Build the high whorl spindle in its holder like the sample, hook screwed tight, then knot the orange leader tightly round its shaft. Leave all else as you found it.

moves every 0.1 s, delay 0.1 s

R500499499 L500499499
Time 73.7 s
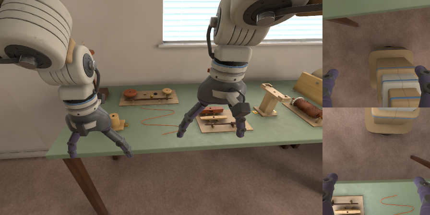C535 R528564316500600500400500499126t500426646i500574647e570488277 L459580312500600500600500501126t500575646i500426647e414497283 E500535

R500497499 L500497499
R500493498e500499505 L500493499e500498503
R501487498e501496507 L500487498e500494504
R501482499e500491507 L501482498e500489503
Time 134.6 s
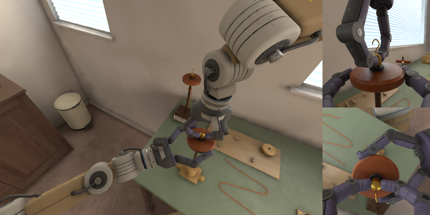C546 R528594311500600500405500532010t500486629i500513630e578504310 L528598311595486529530500404076t500548646i500456647e416598257 E488546

R500498499500551500500t500507496i500489494
R500498499499539500500t500502499i500496498
R500499499500524500500t500499500i500501500
R500499499500511500500t500497500i500503500
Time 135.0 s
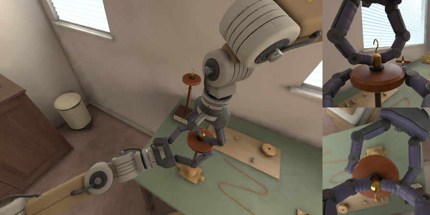C546 R528594311500600500438500578012t500485630i500513631e578506311 L528598311595486529530500404076t500548646i500456647e416598257 E488546

Rt500495500i500504500
hold
R500499499500500500500t500498500i500503500
R500499499500496500500
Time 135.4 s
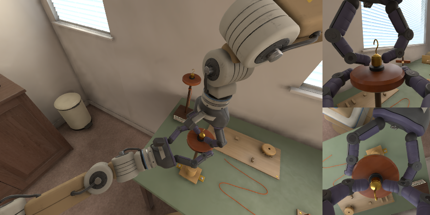C546 R528594311500600500440500580020t500481630i500517631e579506311 L528598311595486529530500404076t500548646i500456647e416598257 E488546

R500498498500478500500
R499498498500457500500e497496498
R499499498500447500500
R499499499501446500500
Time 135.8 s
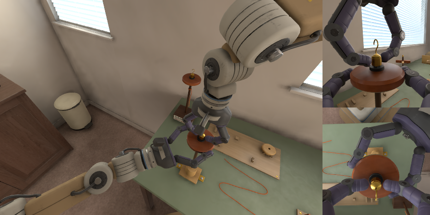C546 R528594311500600500408500539021t500481630i500518631e578505311 L528598311595486529530500404076t500548646i500456647e416598257 E488546

R499499499500446500500e498496498
R500499498500446500500
R500498498500445500500
R500498498500445500500
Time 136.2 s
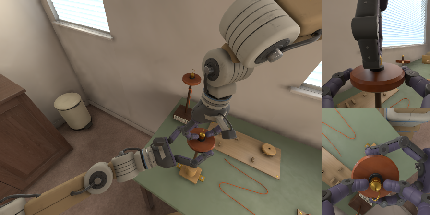C546 R528593311500600500408500460021t500481630i500518631e578503310 L528597311595486529530500404076t500548646i500456647e416598257 E488546

R500499498500446500500e498496498
R500499498500446500500
R500499499501446500500
R500499499501445500500
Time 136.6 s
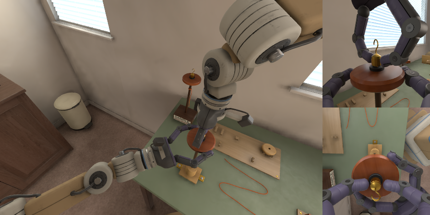C546 R528593311500600500466500406021t500481630i500518631e577502309 L528597311595486529530500404076t500548646i500456647e416598257 E488546

R500498499500447500500e498495498
R500498499500445500500
R501499499500445500500
R501499499500446500500
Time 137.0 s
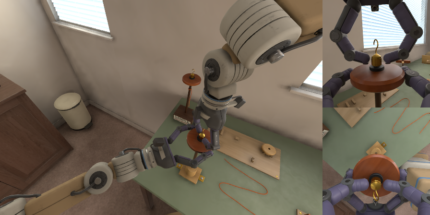C546 R528594311500600500535500406021t500481630i500518631e577501308 L528598311595486529530500404076t500548646i500456647e416598257 E488546

R500499499500445500500e498496497
R500499499500445500500
R500498499500446500500
R500498499500446500500
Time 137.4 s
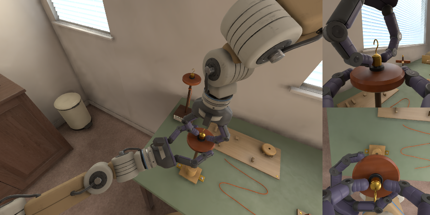C546 R528593311500600500595500470021t500481630i500518631e577499307 L528597311595486529530500404076t500548646i500456647e416598257 E488546

R500499499500445500500e498496498
R499499500500445500500
R499499499500445501500
R500499499500445501500
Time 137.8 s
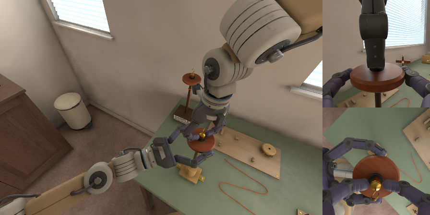C546 R528593311501600500592500540021t500481630i500518631e576498307 L528597311595486529530500404076t500548646i500456647e416598257 E488546

R500499499500446500500e497496498
R499499499500446500500
R499498499500446500500
R499498499500449500500t500506500i500495500
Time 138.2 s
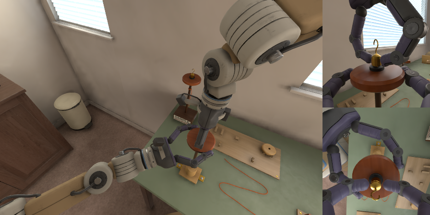C546 R528594311500600500526500597021t500481630i500518631e576496306 L528597311595486529530500404076t500548646i500456647e416598257 E488546

R499499499500460500500
R500499499500477500500t500505500i500495500e498497498
R500499499500489500500t500498500i500495500
Rt500501498i500495497
